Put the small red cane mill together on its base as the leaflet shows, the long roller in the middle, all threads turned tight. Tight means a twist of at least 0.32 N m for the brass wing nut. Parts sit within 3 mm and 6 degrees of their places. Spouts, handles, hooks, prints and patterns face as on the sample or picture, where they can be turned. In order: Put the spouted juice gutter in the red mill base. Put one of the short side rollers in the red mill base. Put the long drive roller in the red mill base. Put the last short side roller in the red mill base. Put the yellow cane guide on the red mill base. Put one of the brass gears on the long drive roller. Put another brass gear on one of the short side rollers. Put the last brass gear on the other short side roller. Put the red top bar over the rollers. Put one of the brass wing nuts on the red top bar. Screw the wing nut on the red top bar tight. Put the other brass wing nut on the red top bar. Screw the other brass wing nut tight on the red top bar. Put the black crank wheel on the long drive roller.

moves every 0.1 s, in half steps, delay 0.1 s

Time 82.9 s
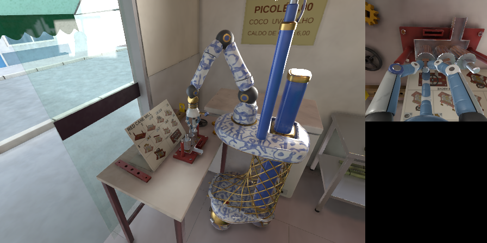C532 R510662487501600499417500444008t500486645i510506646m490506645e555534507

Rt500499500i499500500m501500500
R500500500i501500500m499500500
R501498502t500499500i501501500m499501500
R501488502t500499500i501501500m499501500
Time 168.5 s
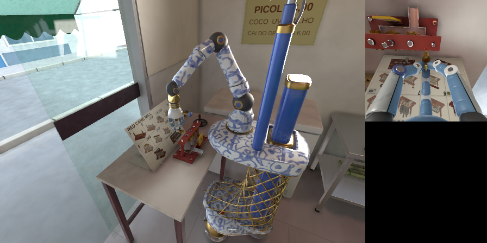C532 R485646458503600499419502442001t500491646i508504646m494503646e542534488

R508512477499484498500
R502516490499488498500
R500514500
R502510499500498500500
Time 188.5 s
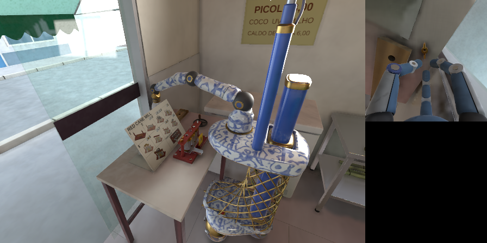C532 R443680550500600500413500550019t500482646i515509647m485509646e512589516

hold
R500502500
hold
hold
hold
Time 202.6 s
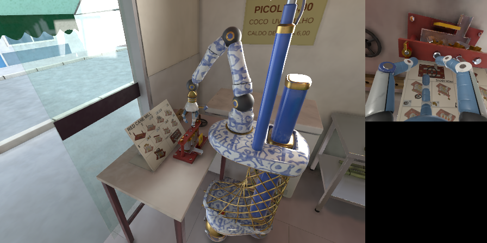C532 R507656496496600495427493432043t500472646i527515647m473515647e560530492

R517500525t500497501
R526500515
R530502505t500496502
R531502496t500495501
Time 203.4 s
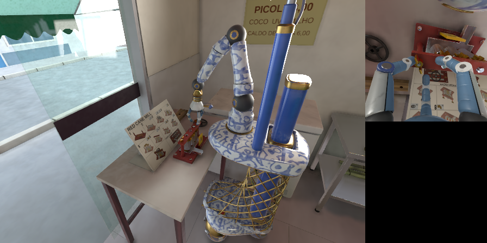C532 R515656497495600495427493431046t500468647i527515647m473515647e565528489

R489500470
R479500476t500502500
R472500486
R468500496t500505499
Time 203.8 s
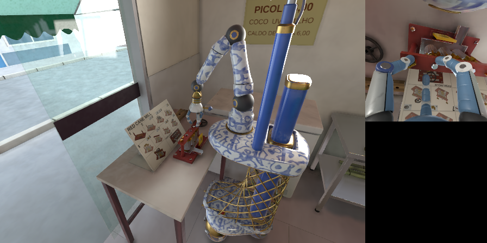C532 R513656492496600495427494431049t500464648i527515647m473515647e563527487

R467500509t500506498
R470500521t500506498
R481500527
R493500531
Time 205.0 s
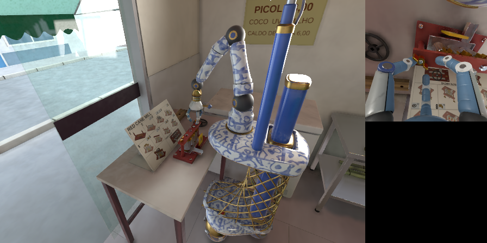C532 R515657499495600495428493431045t500469646i527515647m473515647e564528491

R490504508507456495500
R484504509507456495500t500500501
R486504504505468496500t500502500e490508522
R493502503t500502499
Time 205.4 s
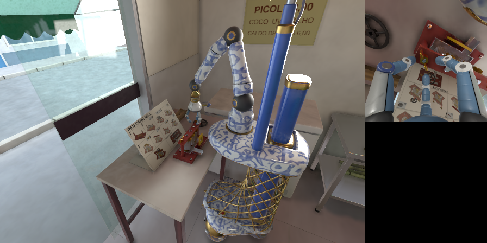C532 R513658500499600499452499413047t500467648i527515647m473515647e562529493

hold
hold
hold
R498500501500496500500t500506500i495497500m505498500
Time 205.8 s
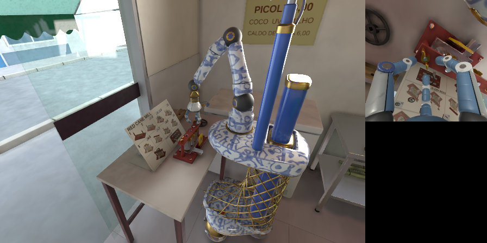C532 R512658501500600499455499411045t500469646i527515647m473515647e561530495

R496500502502492499500t500511500m509495500
R498500501502494499500t500507500i495497500m504498500
Rt500505500i495497500m504497500
Rt500501499i498499499
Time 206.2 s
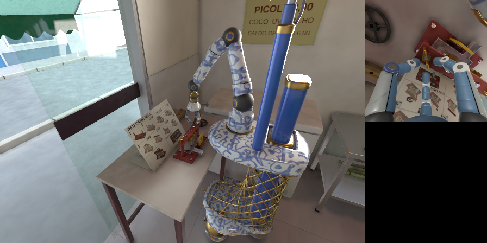C532 R512658501500600500458500409032t500478646i522512647m479512647e561530495

Rt500508497i489494495m511493495
Rt500501500i498499500m502499500
Rt500505499i492495497m508496497
R500500500500502500500t500507497i490494495m510495495
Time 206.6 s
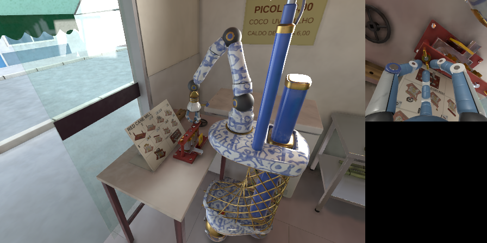C532 R512658501500600500458500409020t500482645i516509645m485508645e561530495

R502500504500522500500t500505497i492496496m507496496
R503500507500546500500t500497501i502501501m497502501
R505500511500570500500t500491503i508504503m489506505
R507500512500588500500t500492504i509504504
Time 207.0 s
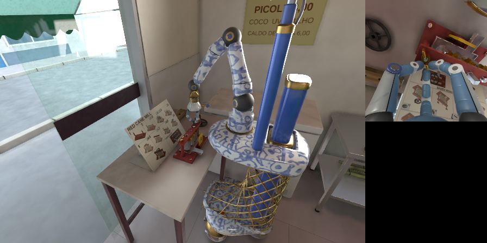C532 R512658502500600500438500422012t500485644i512508644m490506643e561530494

R510500509501598502500i508504503
R513500505501604502500t500498501i503502501
R515498505500606500500
R512500503500608500500i499500500
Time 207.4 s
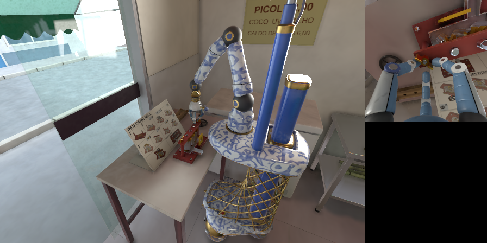C532 R515658503500600500401500484028t500478647i520511647m482510646e560529490

R510500502500608500500
R511498500500608500500
R512500497500608500500
R510500494500606500500
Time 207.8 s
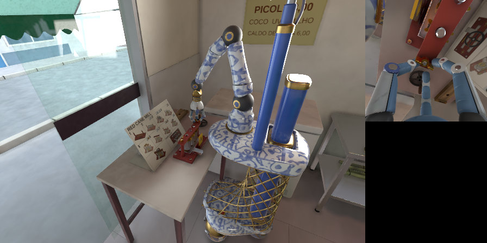C532 R517658504500600500420500560027t500478647i519511647m482510646e559528486

R508498492500608500500
R505498491500608500500
R504500490500602500500
R502500488500600500500
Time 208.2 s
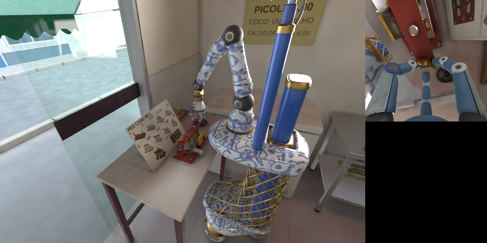C532 R520658503500600500486500599028t500480646i522511647m482510646e559527483

R498500490500590500500t500497501i495500499
R494500492500580500500
R491500493500572500500t500495501i489500498
R489500494500564500500i485502498
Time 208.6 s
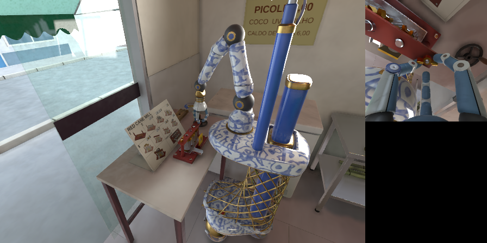C532 R522658501500600500547500588031t500481646i530509648m482510646e559527479

R486500497498550501500t500493501i481503497
R485500500497540499500i478504496
R484500504497524499500t500491502i474504496
Rt500490502i471505495
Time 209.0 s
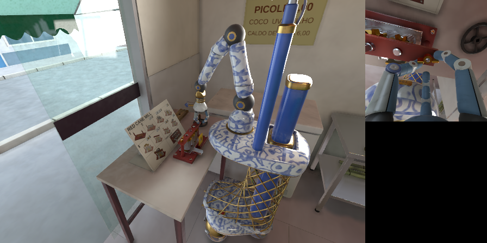C532 R522658499501600501572499570033t500482645i535506648m482510646e559526478

Ri469505494
Rt500489503i467505493
Ri466505492
Rt500488503i464505491
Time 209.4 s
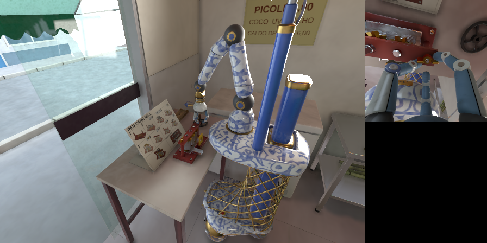C532 R522658500501600501572499569032t500481646i532507648m482510646e559526478

Ri463505489
Rt500487502i462505488
R489500505498504501500t500484502i464506488m497502500
R489500505498494501500t500477502i469509489m492505501
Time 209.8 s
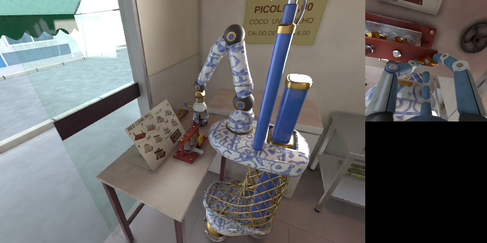C532 R521658500501600501572499570031t500480646i529508648m482510646e559526478

R490498506498480501500t500469501i474513490m488507501
R490494506498460501500t500461499i481518491m485509500
R490488506498440501500t500454498i490521494m484509500
R494476507497428499500t500464498i502525496m483510500
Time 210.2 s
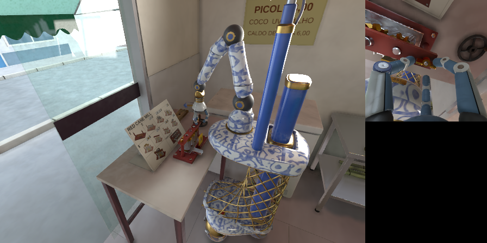C532 R520658501500600501553500585056t500453646i519517644m469518647e558527479

R501468508497428499500t500489500i515523499m483510500
R501472508500446500500t500498502i533510504m483510499
R503482512500462500500t500498503i536503505m484509500
R507502532500458500500t500490502i532500503m484509499
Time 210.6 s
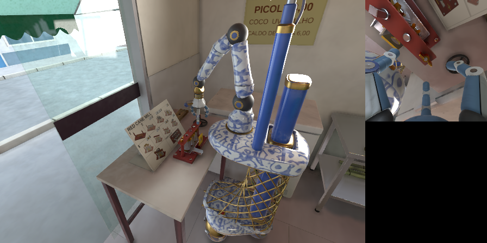C532 R520652503500600500511500599105t500433645i537540645m448530647e563525477

R512522554500446500500t500490501i522502501m487508500
R512530564500434500500t500493500i514500499e482514555
R512526564502426499500i507499500e489514557
R512520560502424499500
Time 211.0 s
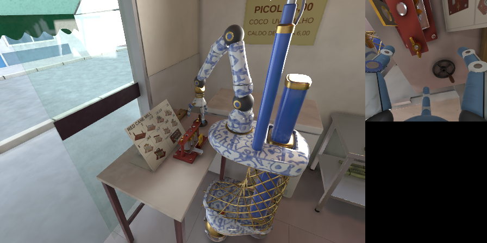C532 R522656514500600499468500595138t500422646i566540647m433539647e560527484

R508520555500424500500
R508520555500422500500
R508518555502422499500
R508520555502422499500
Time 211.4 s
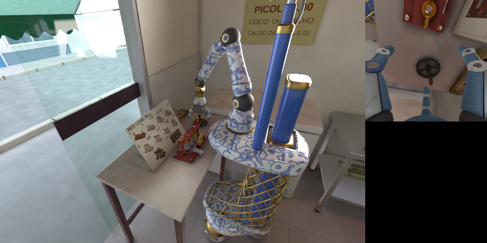C532 R524661526500600499422500562140t500422646i567539647m433539647e560531495

R505522554500422500500
R506524556500422500500
R507526558503426501500
R506528556503434501500
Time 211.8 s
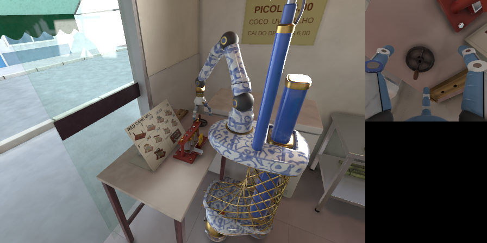C532 R525666538500600499400500509140t500422646i567539647m433539647e561536507

R506528550502446499500
R503526538500460500500
R501522523500476500500
R501518513502488499500
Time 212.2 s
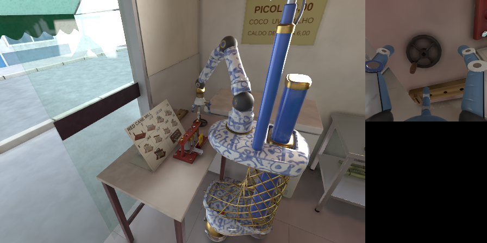C532 R526672548500600499404500472140t500422646i567539647m433539647e563542517

R500514506
R501506502500498500500
R501500502
hold
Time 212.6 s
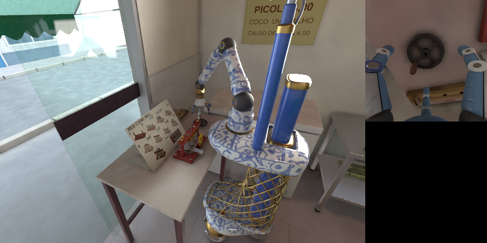C532 R526674549500600499405500469140t500422646i567539647m433539647e563545520

R500500500
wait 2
R500508500
R502520499501502502500
R502530499e494516516
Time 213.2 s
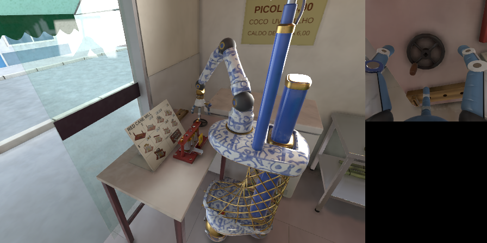C532 R526676549500600500405500469140t500422646i567539647m433539647e562545520

R501536497e489520520
R500538500e484522520
R500538500502500499500e481524517
R500536500e481524517
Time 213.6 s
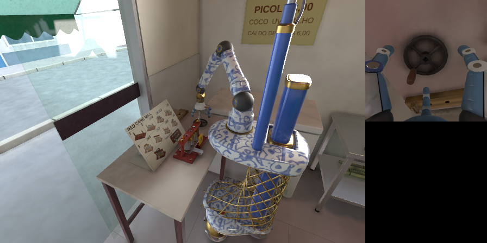C532 R526683549499600500405499470140t500422646i567539647m433539647e560549524

R500534500e482522514
R500530500e483520511
R500522500e486516508
R502516499
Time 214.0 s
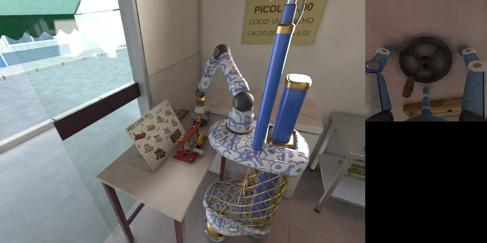C532 R526690549500600500405500469140t500422646i567539647m433539647e556554528

R500510500
hold
R500502500
hold
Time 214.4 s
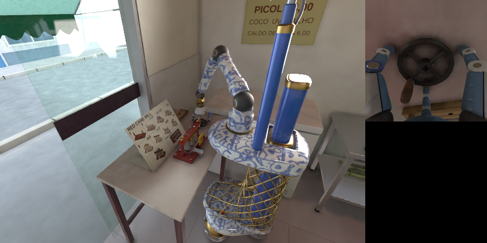C532 R526692549500600500405500470140t500422646i567539647m433539647e555556528

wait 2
Rt500507501i496497500m504497500
Rt500512501i491495500m509494500
Rt500512500i490494500m509494500
Rt500508499i491495499m509495499
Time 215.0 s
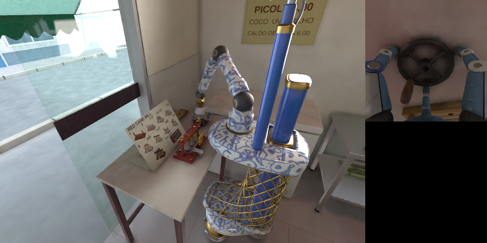C532 R526692549500600500405500470124t500431647i561535647m439535647e555556529

Rt500501500i499500500m500500499
Rt500497501i497498501m503498501
Rt500504502i489493502m510494502
Rt500510502i482489502m517490502
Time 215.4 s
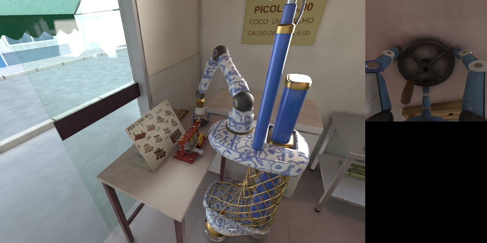C532 R526692549500600500405500470118t500431647i558533647m443532647e555556529

R500498500
R500494500t500515500i479489499m519490499
R500484500
R499470498
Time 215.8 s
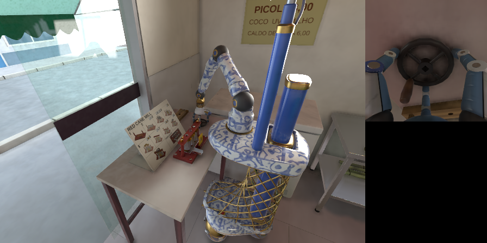C532 R526692549500600500405500470113t500433647i555531647m445531647e555556528

R497448493i481489500m520490500
R495424483500502500500
R491408473500504500500
R488402466500506500500
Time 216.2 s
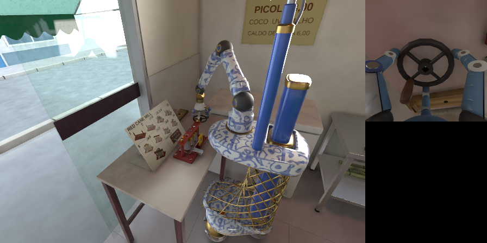C532 R525679546500600501404500471113t500434647i555532647m445531647e559548523

R483402459498506501500
R480404452498506501500
R478412442497506499500
R476422432499508498500
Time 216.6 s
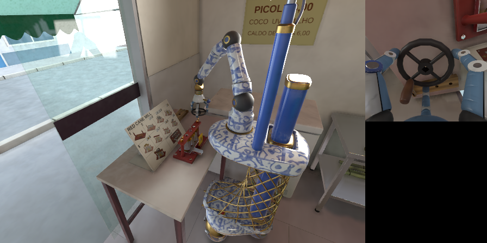C532 R522659537499600501403500475113t500434647i555532647m445531647e565535508

R471438421500508500500
R469454411498508501500
R469470405498508501500
R468478398498508501500
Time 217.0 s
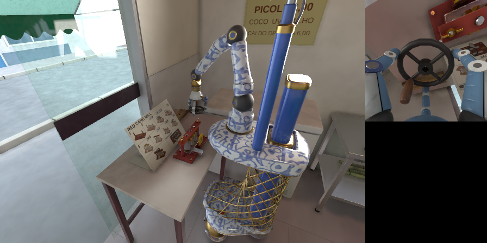C532 R516647520500600501402500481113t500434647i555532647m445531647e566528491

R469484396498506501500
R469486396498506501500
R471486399498506501500
R472486401497506499500
